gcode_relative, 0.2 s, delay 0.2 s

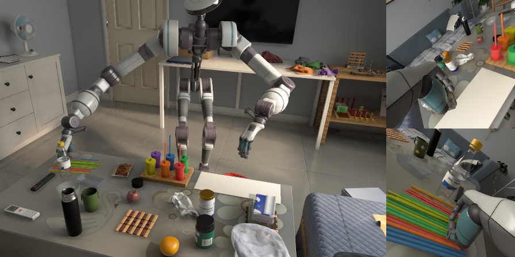R 547 -817 16, 7 -2 -100, 96 -25 8, 0, tips 24 47 133, 27 68 135, 8 54 90. L 799 209 219, 0 0 -100, -77 64 0, 21, tips 21 -37 153, 30 -79 155, 6 -79 155. Camera 2145 -167 967, -91 7 -41, 6 100 3

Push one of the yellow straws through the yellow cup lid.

T1 G91 G1 X0.6 Y4.0 Z18.2 A0.0 B0.0 C0.0 S0.3
T2 G91 G1 X0.0 Y0.0 Z0.0 A0.0 B0.0 C0.0 S21.7
